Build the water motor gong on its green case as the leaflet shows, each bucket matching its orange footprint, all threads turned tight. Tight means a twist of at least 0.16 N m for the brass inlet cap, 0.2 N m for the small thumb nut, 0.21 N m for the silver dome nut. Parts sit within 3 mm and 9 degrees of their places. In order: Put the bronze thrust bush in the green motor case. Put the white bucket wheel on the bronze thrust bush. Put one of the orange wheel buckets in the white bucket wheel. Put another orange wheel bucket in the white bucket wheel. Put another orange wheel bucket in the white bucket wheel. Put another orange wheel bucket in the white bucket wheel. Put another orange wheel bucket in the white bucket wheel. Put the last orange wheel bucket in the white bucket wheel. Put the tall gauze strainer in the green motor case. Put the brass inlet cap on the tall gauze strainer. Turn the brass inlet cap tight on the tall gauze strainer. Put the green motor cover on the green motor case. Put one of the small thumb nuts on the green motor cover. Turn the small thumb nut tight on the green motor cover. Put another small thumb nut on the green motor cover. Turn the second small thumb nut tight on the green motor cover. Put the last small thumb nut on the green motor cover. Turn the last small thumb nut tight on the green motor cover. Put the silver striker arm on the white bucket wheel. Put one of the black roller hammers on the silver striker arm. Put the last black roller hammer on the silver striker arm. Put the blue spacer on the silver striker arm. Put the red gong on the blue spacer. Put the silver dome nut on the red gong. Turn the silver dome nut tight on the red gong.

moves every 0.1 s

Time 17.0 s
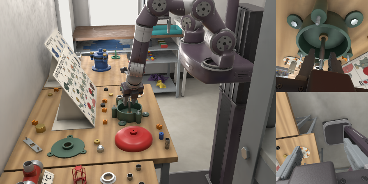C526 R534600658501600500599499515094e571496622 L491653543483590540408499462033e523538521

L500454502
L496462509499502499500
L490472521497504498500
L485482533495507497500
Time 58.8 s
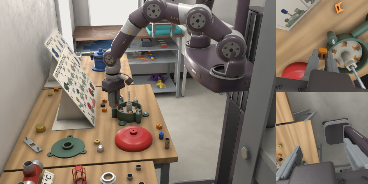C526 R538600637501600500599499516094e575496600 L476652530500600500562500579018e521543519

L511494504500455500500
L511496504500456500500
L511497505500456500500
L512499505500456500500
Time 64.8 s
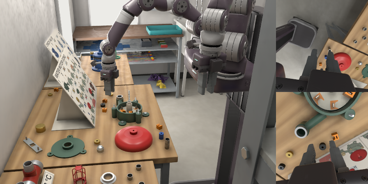C526 R467653560501600501474501403034e511541575 L560600456499600500407499464023e588497500

R475520473499482501500
R481515480499491501500
R488509488499496501500
R495503495
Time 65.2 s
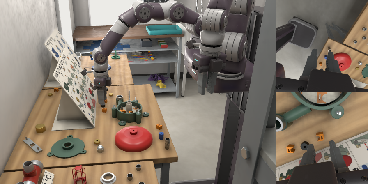C526 R460659552501600500487500401034e507554570 L560600456499600500407499464023e589497500

hold
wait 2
L501499501
hold
R500499501 L501499502
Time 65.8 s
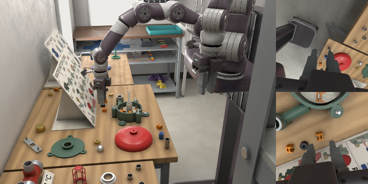C526 R460659552500600500487500401034e507554570 L560600457499600500407499464023e589497500

hold
hold
hold
R502506502
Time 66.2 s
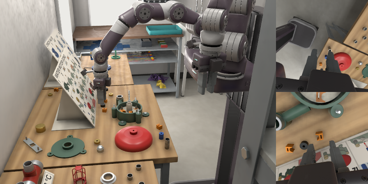C526 R459659552500600500487500401034e507554570 L560600457499600500407499464023e589497500

R504513504501500500500
R504519504
R503521503
R502518502
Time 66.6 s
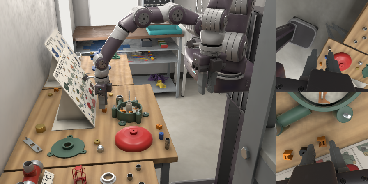C526 R461667553500600501487501401034e506559570 L560600457499600500407499464023e589497500

R502514501
hold
R501501500
hold
hold
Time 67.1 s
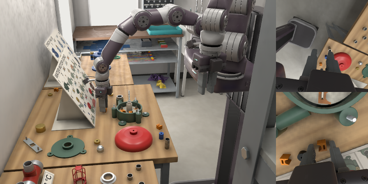C526 R461670553500600501487501401034e506562570 L560600457499600500407499464023e589497500

R501499501500500500466
hold
hold
hold
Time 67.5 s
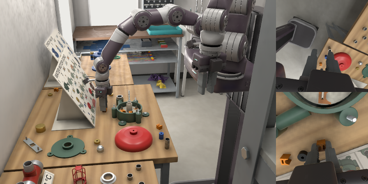C526 R461670553500600501487501401018e506562570 L560600457499600500407499464023e589497500

R501498501500501500500
R501490500500507500500
R502481500500515500500
R504478499500525500500
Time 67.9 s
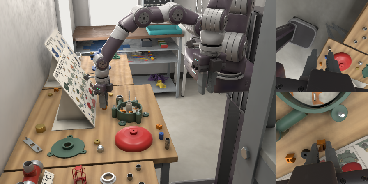C526 R461665553500600501471501404018e506559570 L560600457499600500407499464023e589497500

R506479499499535500500
R507481499499541500500
R507484499500543499500
R507486498500545499500
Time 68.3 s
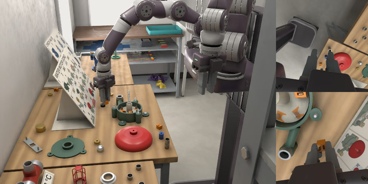C526 R464658552500600501422500438018e509551570 L560600457499600500407499464023e589497500

R508487497500545500500
R510487497499545500500
R510488497499544500500
R511489497500545500500
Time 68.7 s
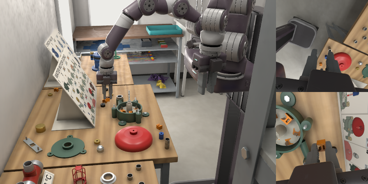C526 R468653551500600500400499500018e512545569 L560600457499600500407499464023e589497500

R512490497500545499500
R512491496499544499500
R512492496499544500500
R514493496500545500500
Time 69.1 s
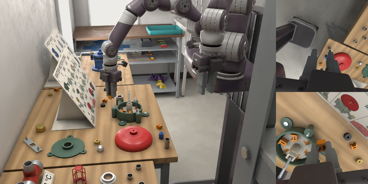C526 R472649549499600501421499562018e515541568 L560600457499600500407499464023e589497500

R514494496499545499500
R514496495499545499500
R515499495499544499500
R515501495500544500500
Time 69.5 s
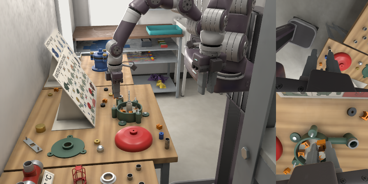C526 R478648547500600500476500597018e517538567 L560600457499600500407499464023e589497500

R515504496500544500500
R514508496499540500500e500499494 Le500501500
R513512497499533500500 Le499498498
R509515498499523500500
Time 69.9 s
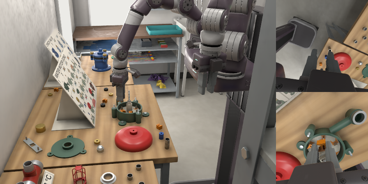C526 R484653545500600500530500595018e518537564 L560600457499600500407499464023e588496500

R505515499499514500500
R503510500500507500500
hold
hold
hold
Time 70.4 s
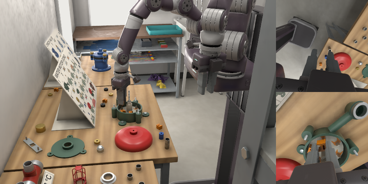C526 R485656544500600500539500592018e517540563 L560600457499600500407499464023e588496500

hold
R501504501 Le503507505
R501509501500500499500
R501510502
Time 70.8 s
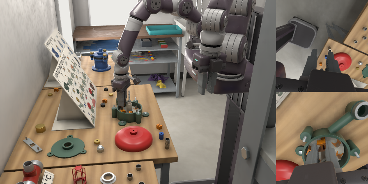C526 R485659544501600500539499592018e517543563 L560600457499600499407499464023e589498501

R500509501
R501511501
R501510501
R501506501
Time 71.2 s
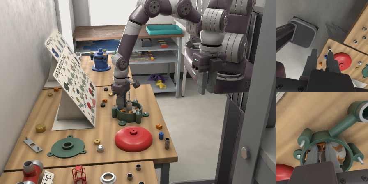C526 R485663545501600500539499592018e516546562 L560600457499600500407499464023e589498501

hold
hold
hold
R501500501500500500510
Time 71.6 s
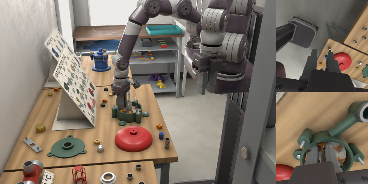C526 R485663545501600500539499592019e515546562 L560600457499600500407499464023e589498501

R501500501500500500505
R501498500
R501487501
R501472501500499500500
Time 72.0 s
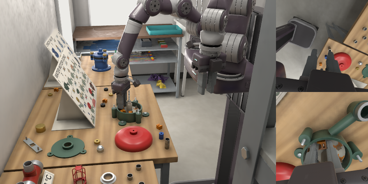C526 R485660545501600500539499592023e516545562 L560600457499600500407499464023e589498501

R502457500500494500500
R504448499500486500500
R507448497500474500500
R510453494500463500500
